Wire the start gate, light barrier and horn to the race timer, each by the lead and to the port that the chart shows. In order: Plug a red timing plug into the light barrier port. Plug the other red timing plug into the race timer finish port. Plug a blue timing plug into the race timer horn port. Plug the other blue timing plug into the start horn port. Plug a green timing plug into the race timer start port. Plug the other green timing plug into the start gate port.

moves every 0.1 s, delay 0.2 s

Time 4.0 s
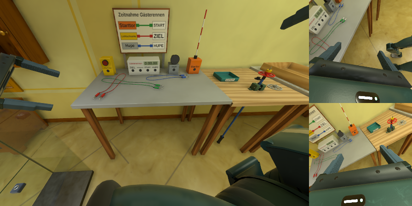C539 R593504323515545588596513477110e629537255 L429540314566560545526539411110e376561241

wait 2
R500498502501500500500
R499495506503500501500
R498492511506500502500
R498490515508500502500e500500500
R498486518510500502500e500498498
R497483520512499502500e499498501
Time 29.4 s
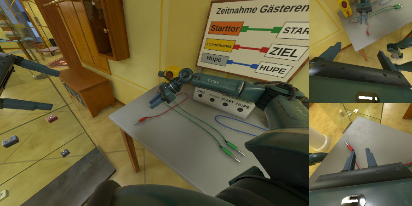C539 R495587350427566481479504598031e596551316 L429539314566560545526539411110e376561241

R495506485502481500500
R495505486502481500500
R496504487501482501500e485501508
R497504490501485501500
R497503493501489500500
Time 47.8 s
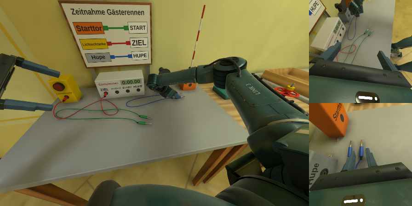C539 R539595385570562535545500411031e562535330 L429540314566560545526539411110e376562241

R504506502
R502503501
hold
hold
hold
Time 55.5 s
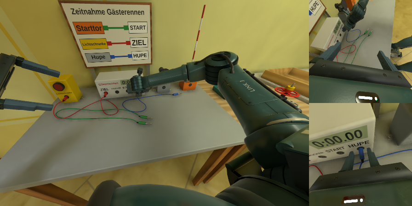C539 R476588391486562577598500518038e553531331 L429540314566560545526539411110e376562241

hold
R501499499
R501497498e501494499
R502493492
R504489485
R509484481500502500500
R514483481500506500500
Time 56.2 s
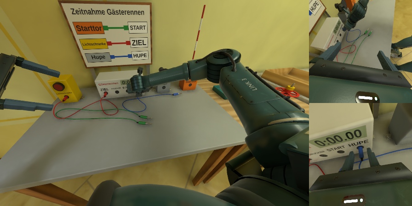C539 R477586388486562577598500518038e555528330 L429540314566560545526539411110e376562241

R523487488500511500500
R531493497500515500500
R536497504500517500500e508495498
R537499507500519500500
R538500507500520500500
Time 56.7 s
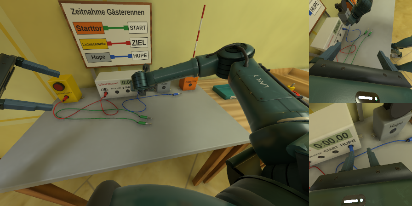C539 R490580383501562579600500498038e560524329 L429540314566560545526539411110e376562241

R539502507500520500500
R539506508500520499500
R538510508500520499500
R538514507500520500500
R538515507500520500500e503507501
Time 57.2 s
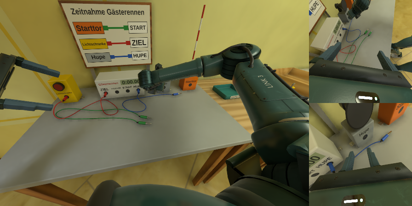C539 R510582387529562573593500463038e564526329 L429540314566560545526539411110e376562241

R538516507500519499500e502507501
R535515506500518499500
R529513505500515500500
R522510504500511500500
R513505502500507500500
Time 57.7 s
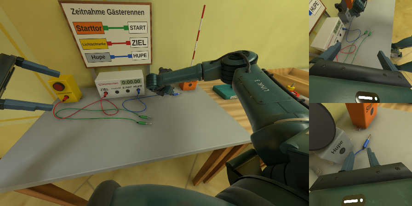C539 R529590390552561560576500435038e565531329 L429540314566560545526539411110e376562241

R505503501
hold
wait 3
R500500500
R502500502
R505503506500499500500
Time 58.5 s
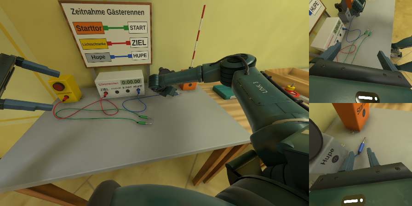C539 R532591391555561556571500430038e566532329 L429540314566560545526539411110e376562241

R508506510
R509508510500499500500
R509509509
R507510507
R505510506
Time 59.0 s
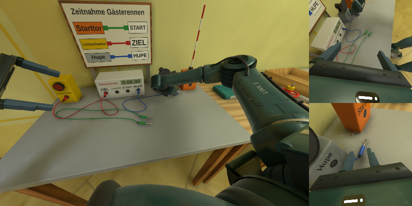C539 R535594394555561557572500431038e567534329 L429540314566560545526539411110e376562241

R503506504
hold
hold
R500500500
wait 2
R500500500500499500462
hold
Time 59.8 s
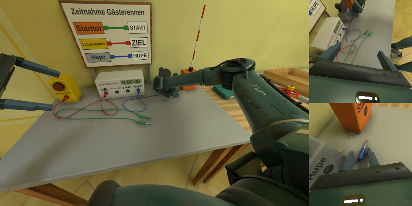C539 R537597396554561557572500431038e568535329 L429540314566560545526539411110e376562241

hold
hold
hold
R500501500
hold
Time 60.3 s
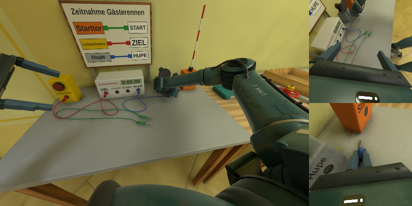C539 R538597396554561558573500432013e568535329 L429540314566560545526539411110e376562241

R500500500
R500496500
R499490499
R498484498500497500500
R495482495500492500500
R493484492500488500500
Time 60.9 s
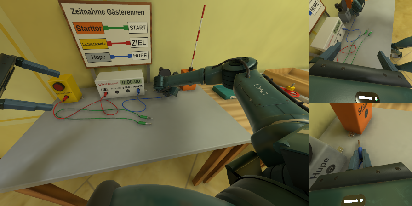C539 R537594396553561558574500433013e569533329 L429540314566560545526539411110e376562241

R491488489500485501500e519489493
R489491488499482501500e520490492
R488492487499481501500e521492491
R488493487499481500500e521494491
R488494487499481500500
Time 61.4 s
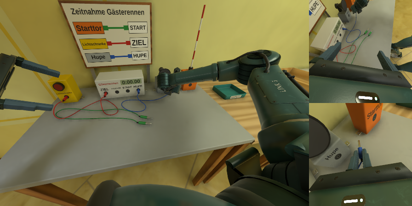C539 R531587390531562572591500460013e579528325 L429540314566560545526539411110e376561241

R488495487499481500500
R488495487499481501500
R488495487499481501500
R488496487499481500500
R489499492499482500500
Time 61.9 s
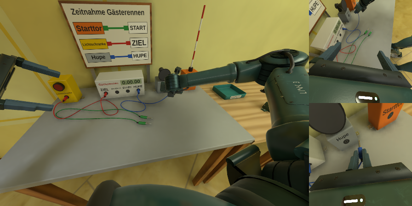C539 R525584384508564577599500490013e590528320 L429540314566560545526539411110e376562241

R490504500500484500500e509501494
R492509508500487500500
R494512513499491500500
R496511513499495501500
R497507509500497500500
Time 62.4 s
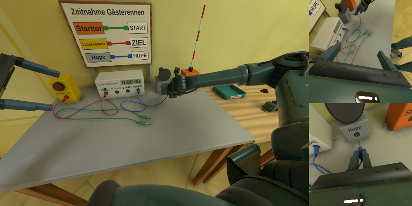C539 R521587385488565575599500516013e594529317 L429540314566560545526539411110e376562241

R499503504
hold
R500500500
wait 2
R500499502501500501500
R500498504502500501500
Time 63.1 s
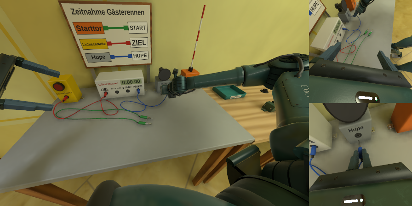C539 R520589387486564575598500519013e593530318 L429540314566560545526539411110e376562241

R500497507503500501500
R499497509
R498498509502500500500
R498499509
R499500507
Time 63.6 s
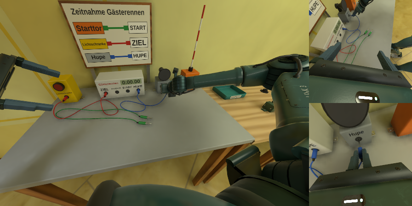C539 R520588391485562577598500519013e593530319 L429540314566560545526539411110e376562241

R499499504
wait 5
R499499500
hold
hold
R498499507
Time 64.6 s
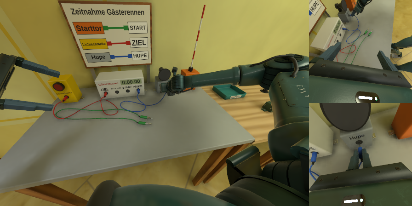C539 R519588393486561578598500518013e591530319 L429540314566560545526539411110e376562241

R497499513
R497499516e492497504
R497500516
R497499517
R497499515
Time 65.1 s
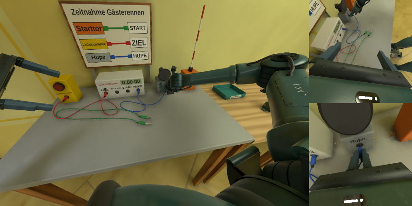C539 R518587397486562577598500519013e589529321 L429540314565560546526539412110e376562241

R498499510
R498499509502500501500
hold
hold
R499499505
R500499502
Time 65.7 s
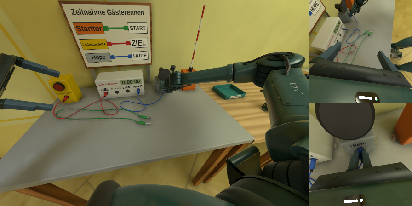C539 R518588399486563577598500518013e587529322 L429540314565560546526539412110e376562241

R500499499
R500499498
hold
R500499498
hold
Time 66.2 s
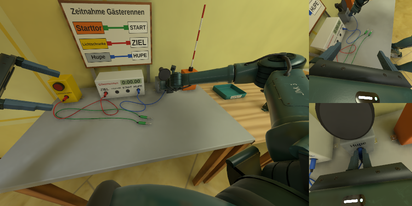C539 R518587399486561578598500518013e588530321 L429540314566560545526539411110e376562241

hold
R500499498500500500522
R500499499
hold
hold
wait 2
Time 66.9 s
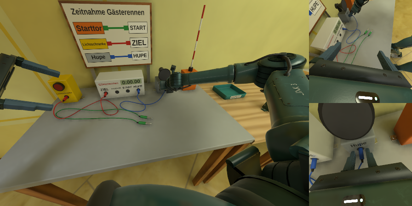C539 R518587399486561578598500518035e589530321 L429540314566560545526539411110e376562241

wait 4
R500501501
hold
hold
hold
R500499498
R501496495
R503490487
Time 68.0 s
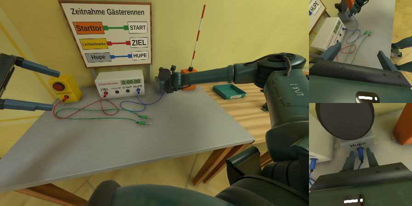C539 R518587399486561578598500518035e589530321 L429540314566560545526539411110e376562241

R503484479
R499482471500502500500e508490493
R493484466499505500500e498488498
R483489463499509500500
R475494462499512499500
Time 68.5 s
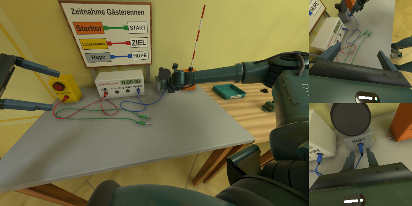C539 R518581388487561578599500516035e592526318 L429540314566560545526539411110e376562241

R471497461499514499500
R471497461499514500500e452487516
R473497464499513500500
R477497470499511499500
R485499480499507499500
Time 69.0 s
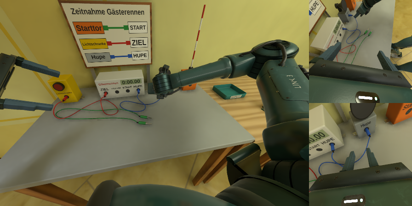C539 R505577368504562578600500494035e572520325 L429540314565560545526539411110e376561241

R493500491499503500500
R498500498
hold
R499500500500500500500
hold
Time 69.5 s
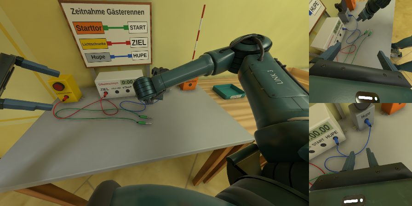C539 R499577361511563577599500486035e564520327 L429540314566560545526539411110e376561241

hold
B502503494
B505509483
B509516470
B512521458
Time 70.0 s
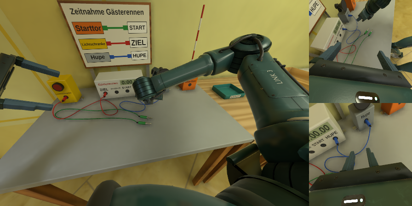C539 R499577361511563577599500486035e564520327 L429539314565560545526539411110e376562241

B515526448
B517530440
B519533434
B521534431
B522534430
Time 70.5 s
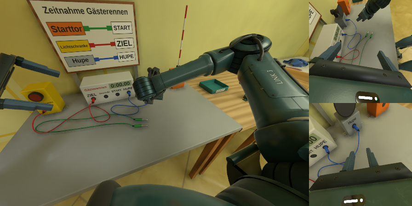C539 R499577361511563577599500486035e564520327 L429540314566560545526539411110e376561241

B521534431
B519532435
B517529441
B515524449
B512520459
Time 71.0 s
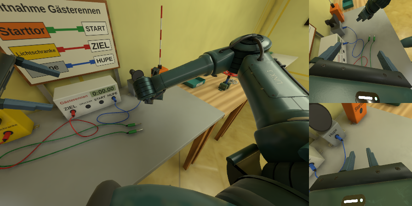C539 R499577361511563577599500486035e565520327 L429540314566560545526539411110e376561241

B508514471
B504508484
hold
hold
hold
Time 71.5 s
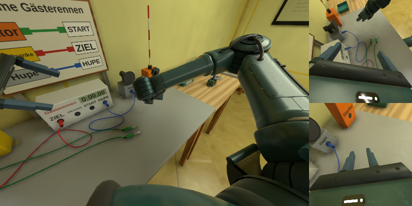C539 R499577361511563577599500486035e564520327 L429540314566560545526539411110e376561241

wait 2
R499500499
R498501497500501500500
R493503491500503500500
R487506483500506500500
R479509474499509500500
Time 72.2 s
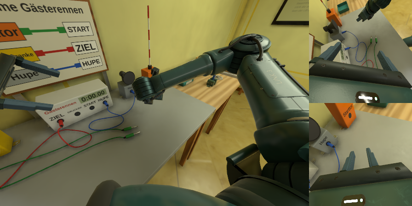C539 R498577360512563577599500484035e562520328 L429540314566560545526539411110e376561241

R474512466499511500500e447500500
R471513462499513500500e438489492
R471512461499513500500e435483484
R471513461499513500500e436483477
R471513461499513500500e440490474
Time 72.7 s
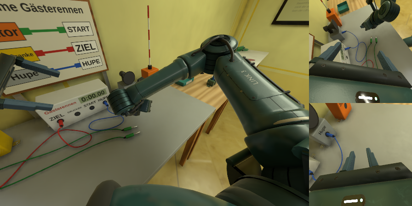C539 R486583344526564572594500466035e534517325 L429540314565560545526539411110e376561241

R471513462499513500500e445497472
R472512464499513501500e453506475
R476510470499510501500
R482508477499507500500
R490505487500504500500
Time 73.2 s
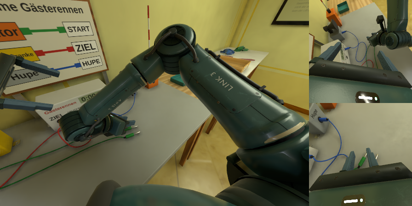C539 R470589324541566563584500445035e508517313 L429540314566560545526539411110e376561241

R496502495
hold
R500500500
hold
hold
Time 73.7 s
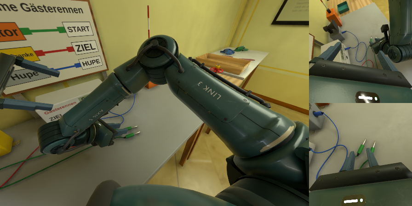C539 R467591320544566561581500441035e504519311 L429540314566560545526539411110e376561241

R500500501
R501501503
R503504506
R504508509
R505510511
R505511510
R505511507
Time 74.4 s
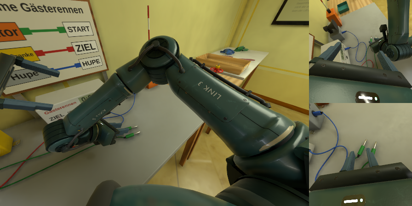C539 R468593322544566561581500441035e505521312 L429540314566560545526539411110e376561241

R504509505
R502505504
R501503502
hold
hold
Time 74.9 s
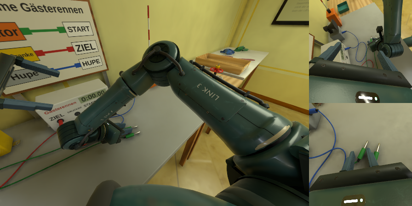C539 R470597326544566561581500441035e506522314 L429540314566560545526539411110e376561241

hold
R500500500499500500465
hold
hold
hold
hold
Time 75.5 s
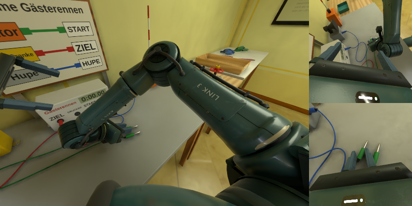C539 R470598326544566561581500441018e506522314 L429540314566560545526539411110e376561241

hold
hold
R500499500
R500495500
R499489500501499501500
R496484501501496502500
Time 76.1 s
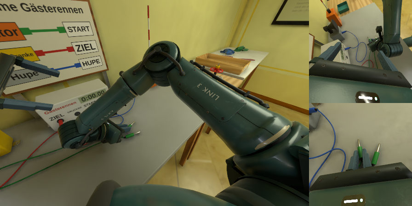C539 R470596326544566561581500442013e507522314 L429540314566560545526539411110e376561241

R493481502502492503500
R490482502502488504500
R486485503502485505500
R484487504502483506500
R483488504502482507500
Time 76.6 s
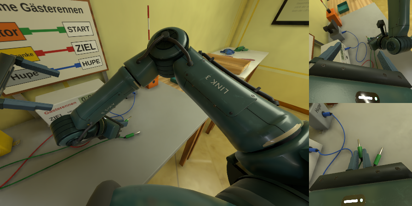C539 R465588327526566570591508459013e510515314 L429540314566560545526539411110e376561241

R483488504502481507500
R483488503501481507500
R483489503500481507500
R483491504500481507500
R483494504500482507500e519493506
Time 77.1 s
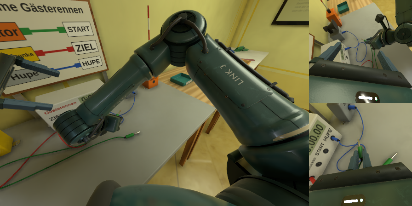C539 R456582329496566575597519488013e518509315 L429540314566560545526539411110e376561241

R483497503499482508500e519497507
R483500502498481507500e521501510
R483503503498481507500e521506512
R483503503497481507500e521508511
R483503503497481507500e521510511
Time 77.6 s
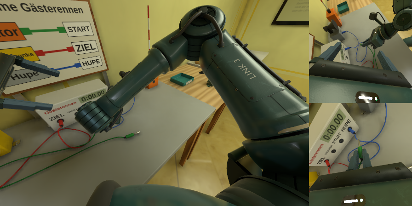C539 R447580331463564567593532521013e528508320 L429540314566560545526539411110e376561241

R483503503497481507500e521511511
R483504503496482507500
R483506505496483506500
R481508509496483505500
R482511511496485504500
